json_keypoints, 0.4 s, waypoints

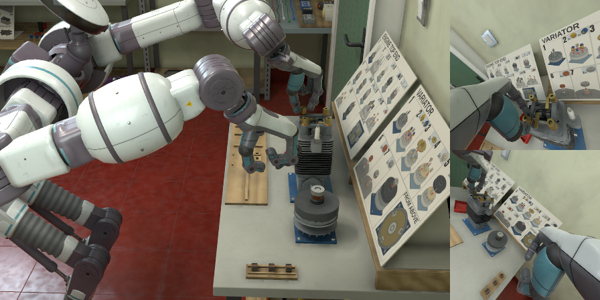R 718 -525 287, 0 0 -100, 94 34 0, 9, tips 24 37 133, 26 79 135, 9 54 93. L 820 -111 245, 4 3 -100, -82 -57 -5, 7, tips 16 -38 153, 29 -75 154, 9 -55 87. Base. Camera 686 -1513 896, -5 87 -49, 100 5 -1
{"right": {"points": [718.5, -524.8, 406.7, 705.0, -529.9, 286.7, 732.0, -520.3, 286.6], "thumb": [24.0, 37.5, 133.0], "index": [26.2, 78.8, 135.4], "middle": [8.8, 54.1, 92.7]}, "left": {"points": [815.0, -114.5, 364.4, 808.6, -119.2, 243.9, 830.6, -103.8, 245.1], "thumb": [16.4, -37.8, 152.7], "index": [28.7, -74.9, 154.3], "middle": [8.9, -55.3, 87.3]}, "base": [0.0, 0.0, 0.000]}

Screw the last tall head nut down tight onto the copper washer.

{"right": {"points": [718.6, -524.6, 406.8, 704.9, -529.7, 286.8, 732.3, -520.0, 286.8], "thumb": [24.2, 37.5, 133.1], "index": [25.8, 78.8, 135.3], "middle": [8.8, 54.2, 92.3]}, "left": {"points": [815.0, -114.7, 364.4, 811.5, -117.4, 244.1, 827.8, -105.9, 245.0], "thumb": [23.5, -48.9, 150.5], "index": [25.7, -63.6, 152.0], "middle": [8.9, -55.3, 87.4]}}
